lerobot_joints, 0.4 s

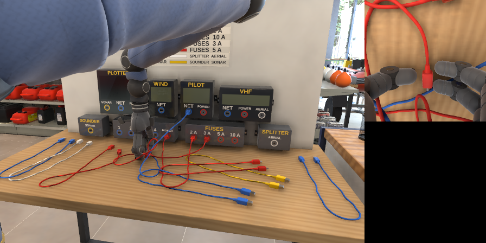R joints 105 30 -118 104 -69 7 156, 754 -147 8, 0 -3 -100, 99 10 0, 24, tips 0 -24 159, 15 23 160, -15 23 160. Torso joints 651. Base. Camera -103 -538 413, 93 26 -28, 27 -96 0
{"j1.pos": 104.7, "j2.pos": 29.7, "j3.pos": -118.0, "j4.pos": 103.5, "j5.pos": -68.7, "j6.pos": 7.0, "j7.pos": 156.2, "grip.pos": 16, "thumb_x.pos": 0.0, "thumb_y.pos": -23.7, "thumb_z.pos": 158.5, "index_x.pos": 15.2, "index_y.pos": 22.5, "index_z.pos": 159.8, "middle_x.pos": -15.2, "middle_y.pos": 22.7, "middle_z.pos": 159.8, "t1.pos": 651.4, "forward.pos": 0.0, "left.pos": 0.0, "turn_left.pos": 0.0}

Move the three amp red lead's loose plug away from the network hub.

{"j1.pos": 104.5, "j2.pos": 28.9, "j3.pos": -117.6, "j4.pos": 103.3, "j5.pos": -69.0, "j6.pos": 7.0, "j7.pos": 156.9, "grip.pos": 16, "thumb_x.pos": 0.0, "thumb_y.pos": -23.5, "thumb_z.pos": 158.5, "index_x.pos": 15.2, "index_y.pos": 22.7, "index_z.pos": 159.8, "middle_x.pos": -15.2, "middle_y.pos": 22.8, "middle_z.pos": 159.7, "t1.pos": 651.3, "forward.pos": 0.0, "left.pos": 0.0, "turn_left.pos": 0.0}
